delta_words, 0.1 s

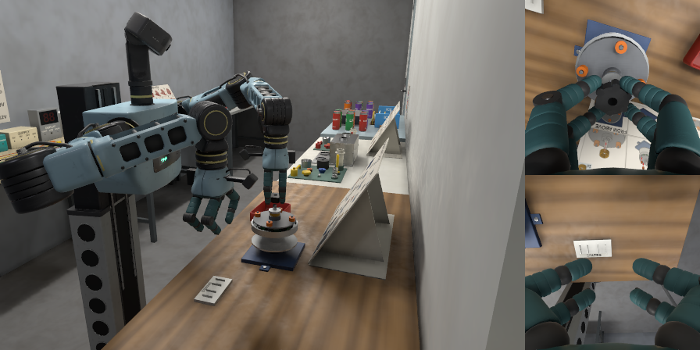R -96 333 703, 0 100 0, -35 0 -94, 37, tips 19 -26 111, 19 26 111, -19 26 111, -19 -26 110. L 33 349 938, 0 100 0, 8 0 100, 18, tips 18 15 129, 19 -20 131, -19 -15 129, -19 20 131. Base. Camera 517, 0 30 96, 100 0 0

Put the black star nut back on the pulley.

R tipaway 0 close 1t499500500i500501500m500501500r500499500 L left 2 down 4 close 15t500499500i500507498m500502499r500492497 B500500500
